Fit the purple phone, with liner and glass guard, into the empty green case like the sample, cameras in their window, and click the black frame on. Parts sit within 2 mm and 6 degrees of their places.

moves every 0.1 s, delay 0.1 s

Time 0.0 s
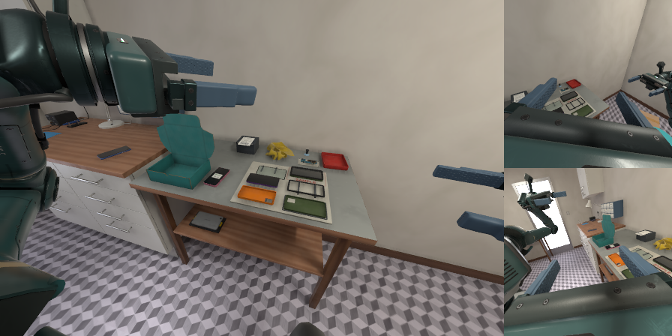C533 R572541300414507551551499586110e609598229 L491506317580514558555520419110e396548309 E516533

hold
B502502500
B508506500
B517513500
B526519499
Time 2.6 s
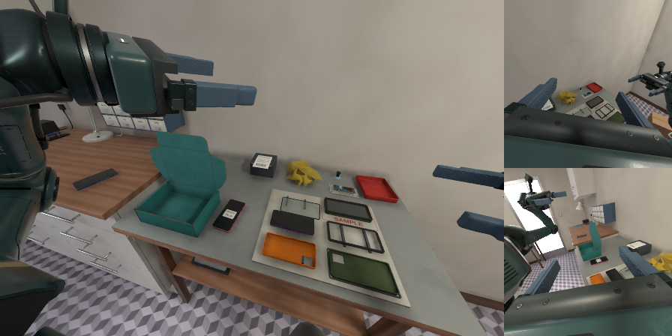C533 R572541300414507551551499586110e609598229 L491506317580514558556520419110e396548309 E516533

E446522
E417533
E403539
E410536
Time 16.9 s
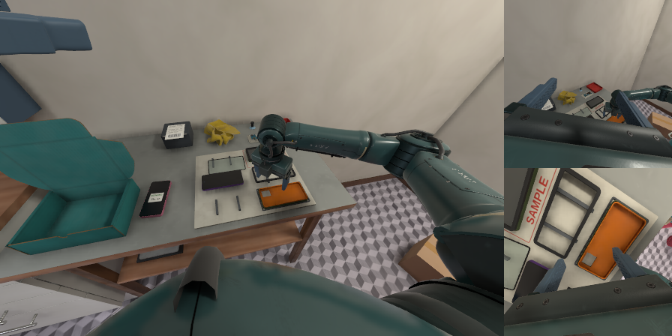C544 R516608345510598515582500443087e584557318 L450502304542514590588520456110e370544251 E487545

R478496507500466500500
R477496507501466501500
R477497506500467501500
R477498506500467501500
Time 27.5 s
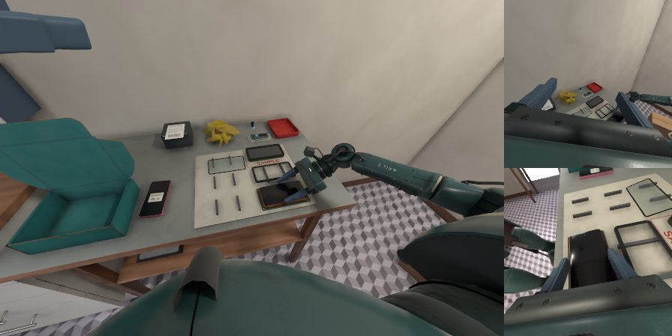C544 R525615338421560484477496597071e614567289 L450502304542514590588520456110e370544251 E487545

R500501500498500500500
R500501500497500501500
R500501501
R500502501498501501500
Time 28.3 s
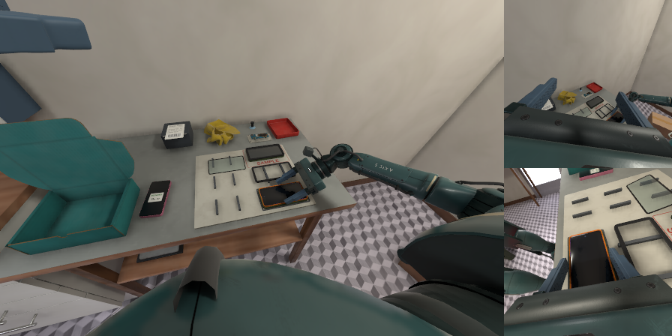C544 R525616339421558482477500597080e613568290 L450502304542514590588520456110e370544251 E487545

R500500500
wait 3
R497492502500500499497
R492484505501500496500
R484481510502500491500
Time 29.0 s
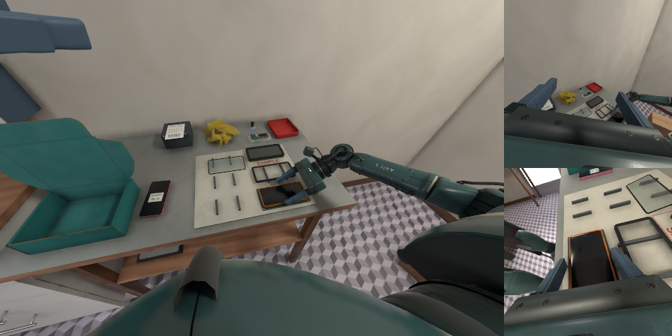C544 R524615339421559482478500598080e613568290 L450502304542514590588520456110e370544251 E487545

R476483515503500486500
R471486519504500484500
R469489521504500484500
R468493522503501483500
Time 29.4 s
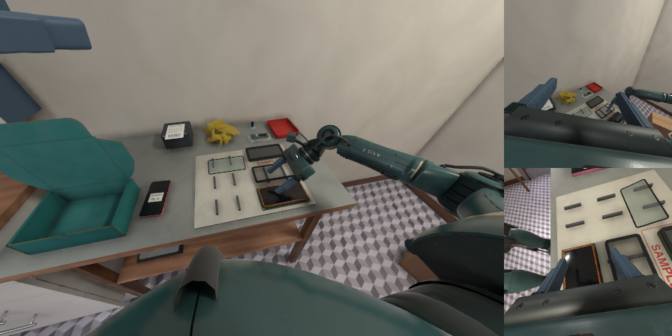C544 R515608345433573485478500598079e606566300 L450502304542514590588520456110e370544251 E487545

R468496522504501483500
R468497522504500484500
R468498522504500484500
R467501522504500484500
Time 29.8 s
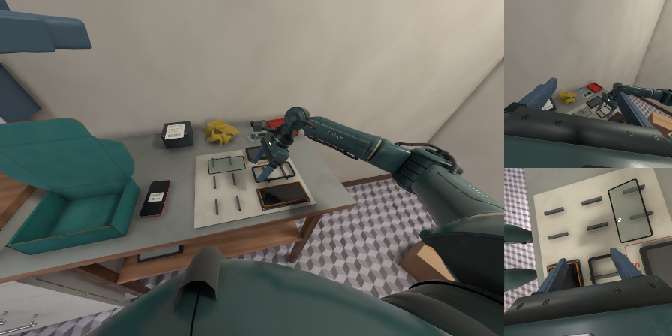C544 R502605355452587490478500598079e588563314 L450502304542514590588520456110e370544251 E487545

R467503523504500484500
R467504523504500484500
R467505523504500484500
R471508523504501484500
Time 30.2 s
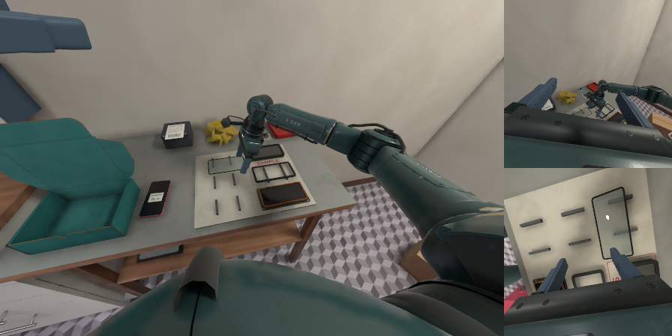C544 R488606364475597495478500598079e563557324 L450502304541514590588520456110e370544251 E487545

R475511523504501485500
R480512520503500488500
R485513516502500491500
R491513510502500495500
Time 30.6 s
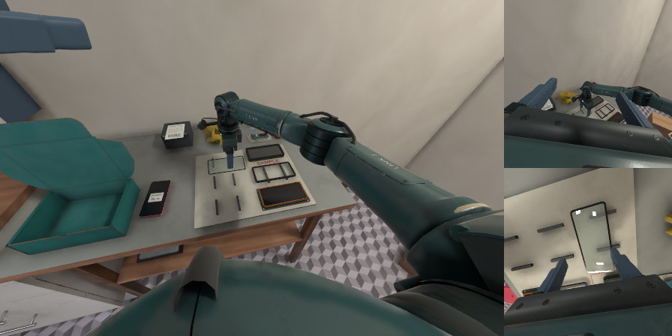C544 R477609374497600500479500598079e534551323 L450502304541514590588520456110e370544251 E487545

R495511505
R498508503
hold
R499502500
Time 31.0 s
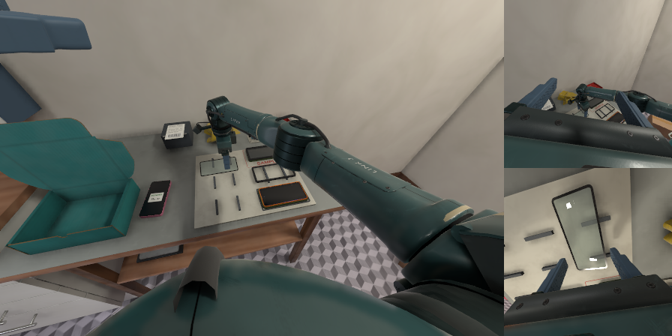C544 R474613376501600501479499598079e521550318 L450502304542514590588520456110e370544251 E487545

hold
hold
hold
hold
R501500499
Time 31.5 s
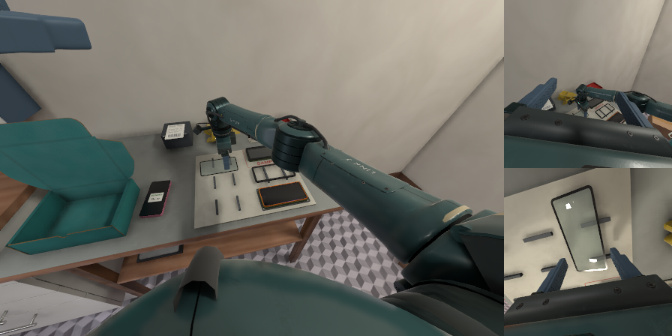C544 R474614377501600501479499598079e521551318 L450502304542514590588520456110e370544251 E487545

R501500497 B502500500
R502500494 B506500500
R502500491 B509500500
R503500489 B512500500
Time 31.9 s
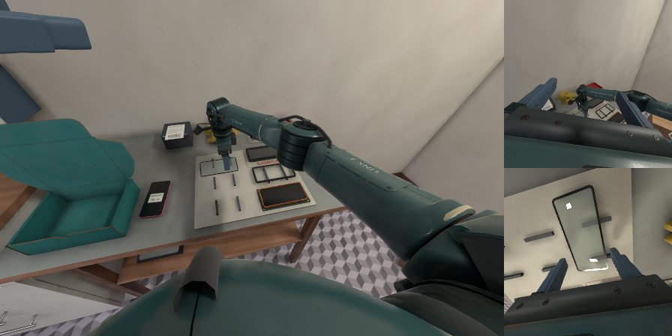C544 R474613375501600502479498598079e525551320 L450502304542514590588520456110e370544251 E487545

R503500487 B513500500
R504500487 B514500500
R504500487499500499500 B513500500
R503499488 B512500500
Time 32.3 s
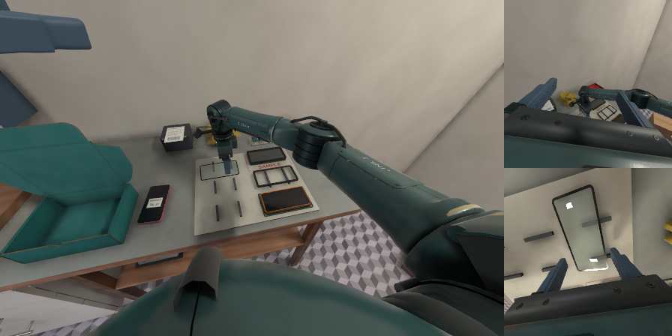C544 R475614371501600502479498598079e534553323 L450502304542514590588520456110e370544251 E487545

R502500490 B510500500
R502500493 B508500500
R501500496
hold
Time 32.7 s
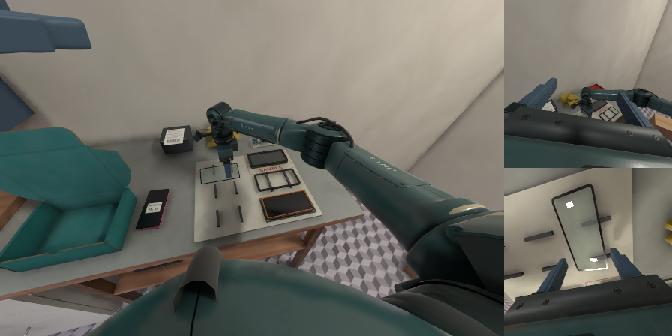C544 R477614366502600501479499598079e539554323 L450502304542514590588520456110e370544251 E487545

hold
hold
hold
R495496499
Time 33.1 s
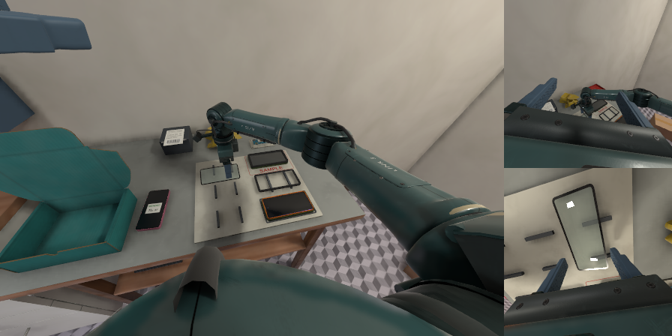C544 R477613366502600501479499598079e539554323 L450502304542514590588520456110e370544251 E487545

R489493497500499500500
R484495495500498500500
R482501495500498500500
R487505497
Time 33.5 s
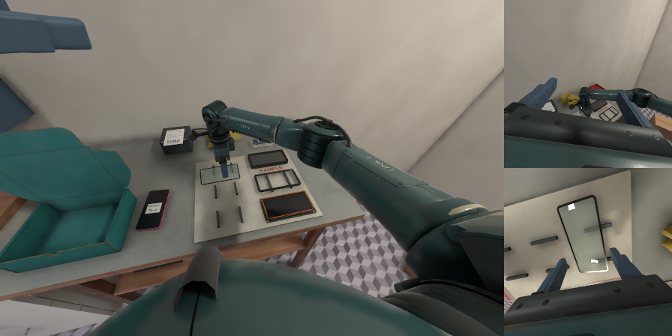C544 R474612365502600501478499598079e535553323 L450502304542514590588520456110e370544251 E487545

R493506499
hold
R500502500
hold
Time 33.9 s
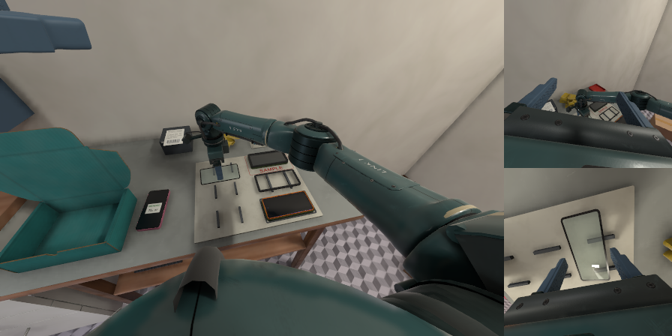C544 R469614364502600501477499597079e531554321 L450502304542514590588520456110e370544251 E487545

hold
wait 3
R500501500
R500503500
R500505500
